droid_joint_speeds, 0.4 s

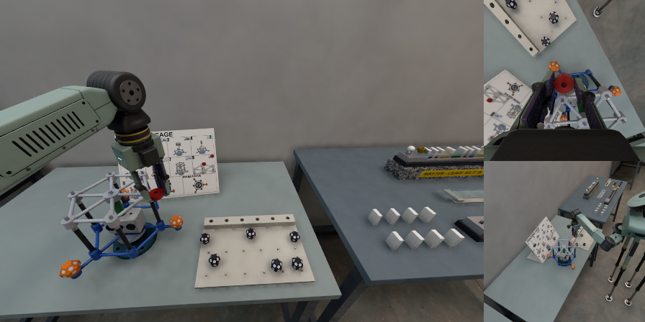R joints -76 115 69 105 59 102 -78, 631 112 261, 0 -1 -100, -65 76 0, 34. Torso joints 619. Base. Camera 242 -22 581, 81 -21 -55, -25 -97 0

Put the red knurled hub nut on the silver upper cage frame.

[0.08, 0.06, 0.23, -0.74, 0.14, 0.15, -0.60, 1.00, 0.001, 0.000, 0.000, 0.000]
